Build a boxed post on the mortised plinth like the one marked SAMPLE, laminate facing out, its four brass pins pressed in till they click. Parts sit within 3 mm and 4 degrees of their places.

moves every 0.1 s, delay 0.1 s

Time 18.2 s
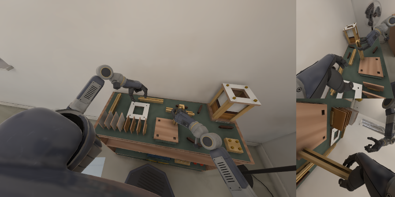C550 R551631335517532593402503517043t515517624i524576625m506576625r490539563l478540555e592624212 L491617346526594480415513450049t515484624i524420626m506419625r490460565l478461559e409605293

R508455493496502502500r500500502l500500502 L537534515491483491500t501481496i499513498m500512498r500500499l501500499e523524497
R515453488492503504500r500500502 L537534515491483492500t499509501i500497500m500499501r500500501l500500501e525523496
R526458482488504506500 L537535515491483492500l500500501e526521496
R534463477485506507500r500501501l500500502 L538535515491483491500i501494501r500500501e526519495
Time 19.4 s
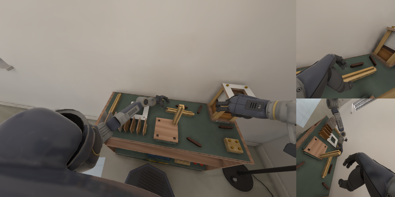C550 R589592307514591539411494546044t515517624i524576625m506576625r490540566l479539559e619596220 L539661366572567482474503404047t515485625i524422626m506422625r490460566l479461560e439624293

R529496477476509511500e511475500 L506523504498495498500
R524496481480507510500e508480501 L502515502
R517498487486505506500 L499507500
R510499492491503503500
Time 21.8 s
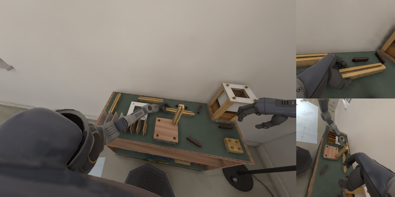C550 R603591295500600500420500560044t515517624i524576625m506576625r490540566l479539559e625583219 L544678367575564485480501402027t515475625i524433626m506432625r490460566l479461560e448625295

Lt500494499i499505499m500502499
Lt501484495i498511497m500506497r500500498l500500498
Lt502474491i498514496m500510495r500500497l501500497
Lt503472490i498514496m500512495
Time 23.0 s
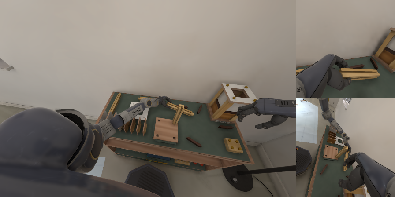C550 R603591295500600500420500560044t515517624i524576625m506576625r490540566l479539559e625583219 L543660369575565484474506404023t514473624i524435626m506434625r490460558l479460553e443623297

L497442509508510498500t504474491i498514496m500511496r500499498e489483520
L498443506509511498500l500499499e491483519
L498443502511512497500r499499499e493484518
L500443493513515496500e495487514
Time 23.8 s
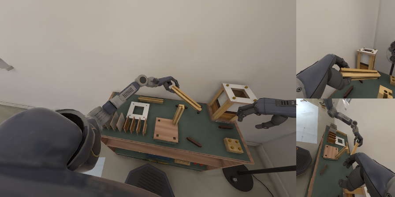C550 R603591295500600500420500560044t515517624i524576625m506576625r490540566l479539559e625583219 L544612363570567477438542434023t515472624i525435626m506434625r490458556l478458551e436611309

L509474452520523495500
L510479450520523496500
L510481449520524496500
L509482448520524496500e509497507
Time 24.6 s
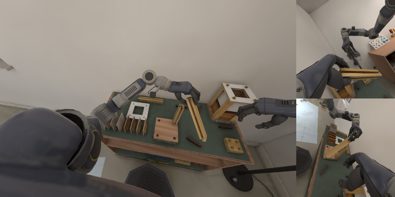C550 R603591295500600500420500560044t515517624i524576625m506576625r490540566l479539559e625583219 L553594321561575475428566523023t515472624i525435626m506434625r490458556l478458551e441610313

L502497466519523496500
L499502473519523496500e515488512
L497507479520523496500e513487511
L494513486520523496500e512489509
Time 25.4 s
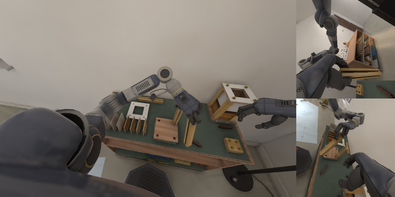C550 R603591295500600500420500560044t515517624i524576625m506576625r490540566l479539559e625583219 L550604304555582485479532592023t516472624i524435626m506434625r490457556l478458551e452601322

L487529504520522496500
L488528504517519497500
L490526502513515498500
L494521501508509499500
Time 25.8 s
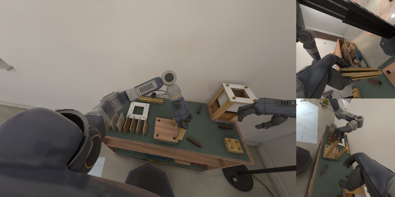C550 R603591295500600500420500560044t515517624i524576625m506576625r490540566l479539559e625583219 L545618306555583490513503599023t516472624i524435626m506435625r490457556l478458551e454599323

L497515500t502475492
L498508499501501500500
hold
hold
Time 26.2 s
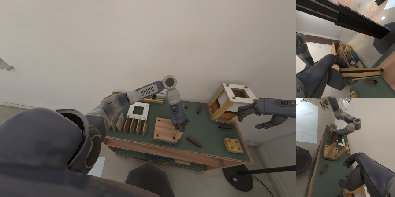C550 R603591295500600500420500560044t515517624i524576625m506576625r490540566l479539559e625583219 L544623306555583491516500599023t516472624i524435626m506435625r490457556l478458551e454601322

hold
Lr500502501
hold
Lr500502501
Lr500502502
Lr500502502
Lr500502502
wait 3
L500499500500500502500
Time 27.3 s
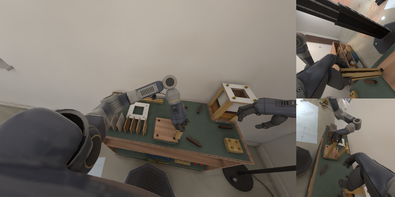C550 R603591295500600500420500560044t515517624i524576625m506576625r490540566l479539559e625583219 L544622306555583491516500599023t515473624i524435626m506435625r490462559l478458551e454601322

L501498500499501504500
L501498499499502505500
L501499500500501505500
L500499500500501503500
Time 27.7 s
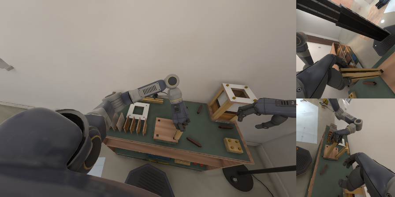C550 R603591295500600500420500560044t515517624i524576625m506576625r490540566l479539559e625583219 L545622307550586489518502598023t515473624i524435626m506435625r490462559l478458551e457599324

hold
L498499499500500500500
hold
hold
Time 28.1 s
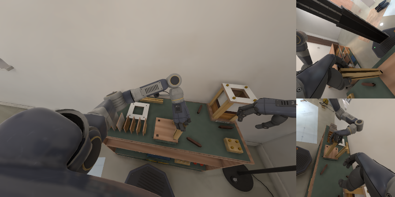C550 R603591295500600500420500560044t515517624i524576625m506576625r490540566l479539559e625583219 L545622307548587489518503598023t515473624i524435626m506435625r490462559l478458551e458598324

L498501499e498497502
L497503499e497499501
L497504500
L497505499
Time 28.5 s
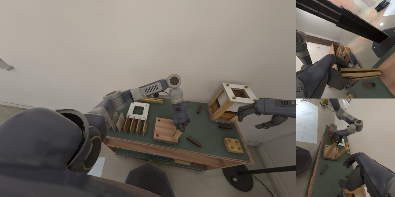C550 R603591295500600500420500560044t515517624i524576625m506576625r490540566l479539559e625583219 L545623306548587489518503598023t515473624i524435626m506435625r490462559l478458551e457597325

L498505499
L499504499
L499504499
L499505499500500501500
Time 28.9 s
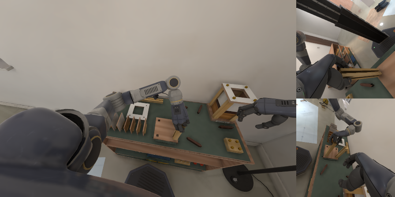C550 R603591295500600500420500560044t515517624i524576625m506576625r490540566l479539559e625583219 L545625306548587489518503598023t515473624i524435626m506435625r490462559l478458551e457598324

L500505500
L500505499
L499504499
L499503499
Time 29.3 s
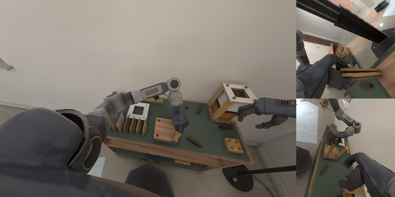C550 R603591295500600500420500560044t515517624i524576625m506576625r490540566l479539559e625583219 L545628306547588489518503598023t515473624i524435626m506435625r490462559l478458551e457599323

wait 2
Lt502483495i498510497m500507497
L499500500t500496499i500502499m500502499
L499499500t500501500i500499500m500499500
Lt500502500i500498500m500498500
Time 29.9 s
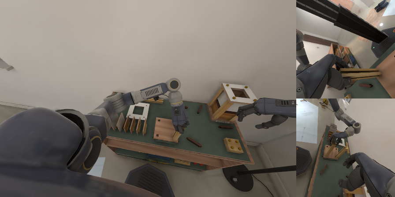C550 R603591295500600500420500560044t515517624i524576625m506576625r490540566l479539559e625583219 L545628306547588489518503598024t515473624i524435626m507434625r490462559l478458551e457599323

L498498499t500503500i500497500m500497500
L498496499t500505500i500494500m500495500r500500501l500500501
L499491500t501511499i500488499m500488500r500499503l501502503
L498485500t501509500i500490500m500491501r500500503l501502505
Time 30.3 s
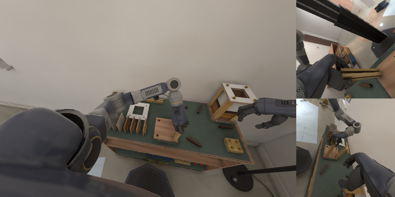C550 R603591295500600500420500560044t515517624i524576625m506576625r490540566l479539559e625583219 L545627306547588489518503598033t514478625i524429626m507430625r490462559l478458552e458599324

L491477503500497500500t500505500m500494500r500498505l500501503
L481472507500493501500r500499504l500501502e483491505
L466478514499488501500i499500500l500500502e466497499
L452488521499484501500e453506490
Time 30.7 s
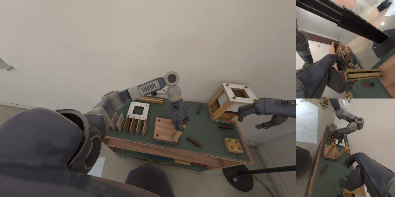C550 R603591295500600500420500560044t515517624i524576625m506576625r490540566l479539559e625583219 L541618308547588492513503599049t515485624i524421626m507422625r490461564l478460555e454596325

L446493523499482502500r500499501l500500502e450509484
L447494523499481502500l500500502e453508480
L449494523499481502500e457506477
L448495524499481503500e461504476
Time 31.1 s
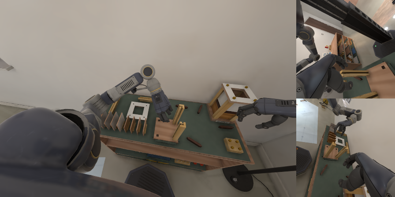C550 R603591295500600500420500560044t515517624i524576625m506576625r490540566l479539559e625583219 L520614319546589503486504599048t515485624i523421626m507422625r490460566l478460558e433600318

L448498524499481503500l501500501e461500475
L449501523499481502500e460494474
L449506523499481502500e465496472
L449510523499482502500e475502471
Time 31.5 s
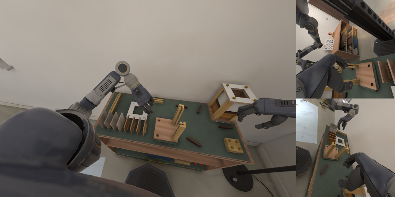C550 R603591295500600500420500560044t515517624i524576625m506576625r490540566l479539559e625583219 L496613330541590514457505590048t515485624i523421626m507422625r490460566l479460559e414600306

L450515523499482503500e482505471
L452519523500482503500e486506473
L454524522500483502500e489507475
L456527521500484502500e493507478
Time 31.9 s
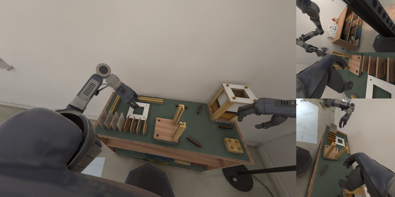C550 R603591295500600500420500560044t515517624i524576625m506576625r490540566l479539559e625583219 L471621342531592524431504572048t515485624i523421626m507422625r490460566l479460559e404603289

L457530520499484502500e496506481
L458532519499484502500e498506484
L459533519500485502500e499506487
L459533519500485502500e500505491
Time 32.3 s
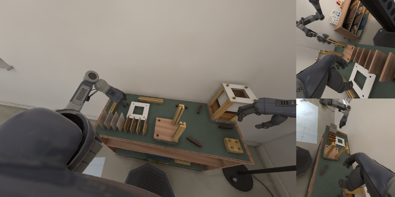C550 R603591295500600500420500560044t515517624i524576625m506576625r490540566l479539559e625583219 L452636351523593529415504553048t515485624i523421626m507422625r490460566l479460559e403606281

L460534519500484502500e504507495
L460534519500484503500e505506498
L460533519500485503500
L462533518500486502500
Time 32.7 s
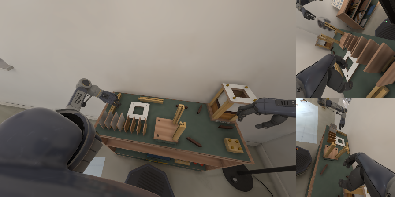C550 R603591295500600500420500560044t515517624i524576625m506576625r490540566l479539559e625583219 L435649359513594533406502534048t515485624i523421626m507422625r490460566l479460559e404608280

L470533514500489501500
L480531509500493501500
L490524504500496501500
L497516501
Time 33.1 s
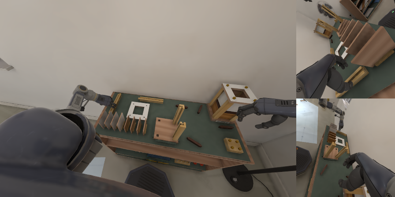C550 R603591295500600500420500560044t515517624i524576625m506576625r490540566l479539559e625583219 L421664365507594533402501518048t515485624i523421626m507422625r490460566l479460559e406609283

L500507500
L500501499
hold
hold
hold
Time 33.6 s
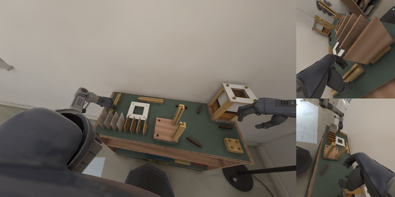C550 R603591295500600500420500560044t515517624i524576625m506576625r490540566l479539559e625583219 L420669366506594533401500516048t515485624i523421626m507422625r490460566l479460559e408610284

hold
L501499499
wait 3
L502505501t500495500i500505500m500505500
L504511502501500500500
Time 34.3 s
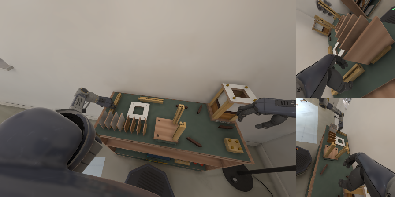C550 R603591295500600500420500560044t515517624i524576625m506576625r490540566l479539559e625583219 L421669366505594533401500516048t515485624i523421626m507422625r490460566l479460559e408610284

L503515501t500495500i500505500
L501517500t500496500i500506500m500505500e502500504
L500514499t500496500i500506500
L499510499t500496500i500506500m500505500
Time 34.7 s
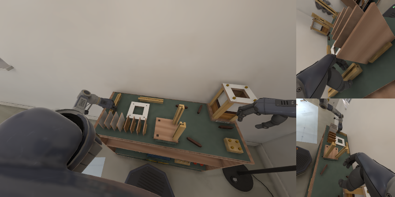C550 R603591295500600500420500560044t515517624i524576625m506576625r490540566l479539559e625583219 L422675367506594534401500516037t515480624i523427626m507427625r490460566l479460559e409610285

L500506499t500496500i500506500m500505500
Lt500495500i500501500m500505500
Lt500495500m500505500
Lt500500499m500502500
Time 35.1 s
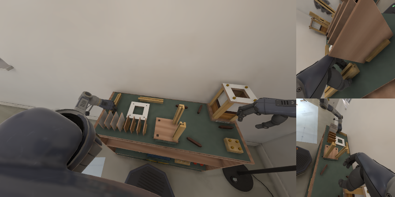C550 R603591295500600500420500560044t515517624i524576625m506576625r490540566l479539559e625583219 L422678367506594534401500516028t515476625i523433626m507433625r490460566l479460559e410610286

Lt501491497i500508498m499504498r500500499l500500499
Lt502481494i499512497m499509496r500500497l500500497
Lt503473492i498515496m499512495
L500498499r500500497
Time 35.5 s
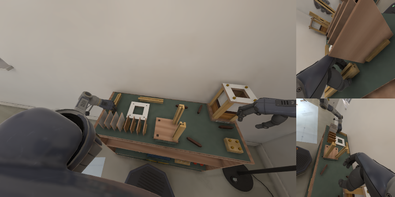C550 R603591295500600500420500560044t515517624i524576625m506576625r490540566l479539559e625583219 L422678367505594534401500517025t515474624i524434625m506434625r490460565l479460558e410610286

L500492499r500500497l501500498
L501484499t502476492l501499498
L507476498499500501500r500500497l501499498
L516471497498500501500r500500497l500500498
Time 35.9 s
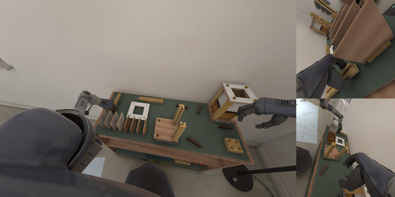C550 R603591295500600500420500560044t515517624i524576625m506576625r490540566l479539559e625583219 L422675367505594534401500516024t515473624i523434626m506435625r490460561l479460555e409610285

L531471495495500501500
L546474493493500501500r500499497l500500498e501500502
L552475492491500501500e502498507
L552474491490500501500e504497513
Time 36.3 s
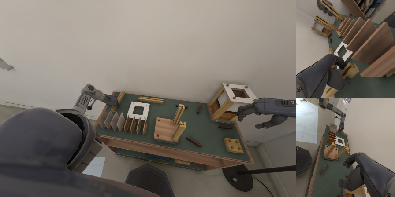C550 R603591295500600500420500560044t515517624i524576625m506576625r490540566l479539559e625583219 L435663365503596527401499517024t515473624i523434626m506435625r490460558l479460553e408610284

L550473488488500502500r499499499l500499499e505495518
L548472485485499502500e506492522
L546471481483499502500e507489526
L544471478481500503500r500499499l500499499e509488528
